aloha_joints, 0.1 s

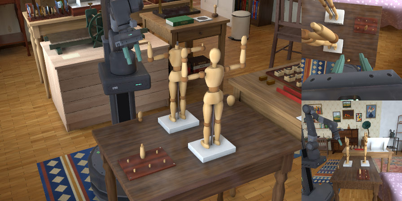R joints -4 10 102 10 48 -24, 477 -8 1087, 35 15 -93, 38 -92 0, 42. Torso joints 466. Base. Camera 1894 -256 1638, -87 19 -46, 24 97 -5
[-0.069, 0.171, 1.778, 0.167, 0.832, -0.410, 0.38, 0.466, 0.000, 0.000, 0.000]

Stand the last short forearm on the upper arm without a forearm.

[-0.005, 0.315, 1.759, 0.255, 0.702, -0.576, 0.38, 0.466, 0.000, 0.000, 0.000]
